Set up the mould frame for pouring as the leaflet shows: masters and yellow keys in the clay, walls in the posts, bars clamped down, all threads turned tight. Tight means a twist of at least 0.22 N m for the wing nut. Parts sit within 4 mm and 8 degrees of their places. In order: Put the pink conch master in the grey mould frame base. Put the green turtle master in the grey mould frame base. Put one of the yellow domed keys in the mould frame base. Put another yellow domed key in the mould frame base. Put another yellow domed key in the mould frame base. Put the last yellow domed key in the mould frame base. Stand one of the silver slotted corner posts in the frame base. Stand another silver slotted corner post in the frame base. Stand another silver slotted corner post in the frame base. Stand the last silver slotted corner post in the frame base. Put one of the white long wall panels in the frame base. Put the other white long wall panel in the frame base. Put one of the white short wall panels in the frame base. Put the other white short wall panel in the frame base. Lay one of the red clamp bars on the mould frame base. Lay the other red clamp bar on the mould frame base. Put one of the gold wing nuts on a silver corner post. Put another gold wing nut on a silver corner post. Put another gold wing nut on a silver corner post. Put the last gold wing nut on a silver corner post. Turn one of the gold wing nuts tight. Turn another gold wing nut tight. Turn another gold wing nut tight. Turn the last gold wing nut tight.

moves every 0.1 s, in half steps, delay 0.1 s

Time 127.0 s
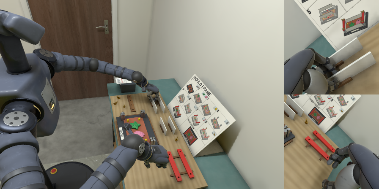C538 R524665349501600500591499542033t515523625i524571626m506571626r490541566l478539559e455620272 L533695488507600502403508477003t515463624i524445626m506445626r490460566l479461560e430647510

Lt500494498i499503499m500503498
Lt502478491i497510495m499510494r500500498l500499498
Lt505465481i495516491m498516489r500500497l501500497
Lt506462478i495519490m498518488l501500497
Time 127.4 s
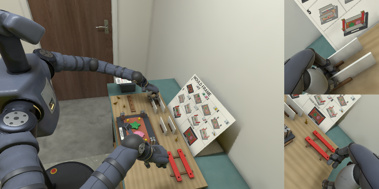C538 R524665349501600500591499542033t515523625i524571626m506571626r490541566l478539559e455620272 L533695488507600502403508477000t515461624i524448625m507447625r490460565l479461559e430647510

L500492500m498519488r500500497l501500497
L499476498t505462478r500500497
L495464484i493519491r500500497l500500498
L490462457i494520490r500500497l500500498
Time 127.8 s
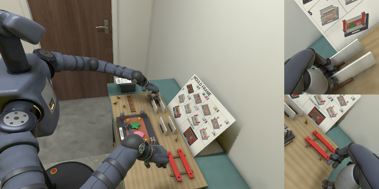C538 R524665349501600500591499542033t515523625i524571626m506571626r490541566l478539559e455620272 L533691487507600502403508476000t515460624i525448625m506448625r490460561l479461555e430646511

L487464430
L484466409i495521489m499519489r500499497l500499498
L484466399e532494476
L482468396e537492469
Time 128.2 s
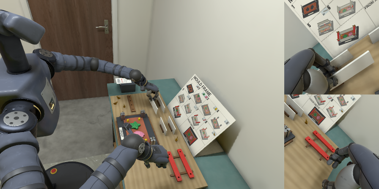C538 R524665349501600500591499542033t515523625i524571626m506571626r490541566l478539559e455620272 L529683471508600502403508477000t515460623i523447625m506448625r490460558l479460553e434646507

L480468397r499499499l500499499e539496463
L480468397e543496457
L480468397
L480468397r500499499l500499499
